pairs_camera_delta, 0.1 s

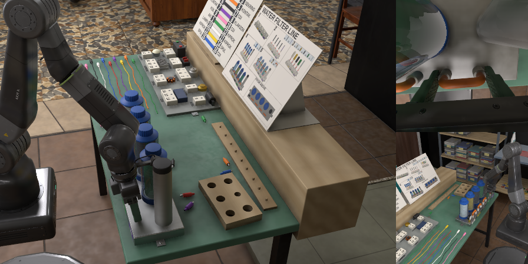R -178 211 1304, 12 80 59, 31 53 -79, 72. Base. Camera 957, 2 -83 -56

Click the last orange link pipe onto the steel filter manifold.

position x=+1 y=-3 z=-2 rotation rx=+0.0 ry=+0.1 rz=-0.1 grip=+11 | base forward=+0 left=+0 turn_left=+0.0
